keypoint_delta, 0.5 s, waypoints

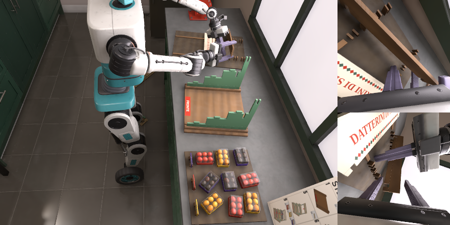R 410 898 1179, 84 13 52, 0 -97 23, 77. L 381 973 1233, 40 84 -35, 62 -54 -57, 0. Base. Camera 1816, 3 79 61, 100 -4 0

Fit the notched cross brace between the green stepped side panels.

R506502500501460510501538492 L496522500494504500487507505 B500500500
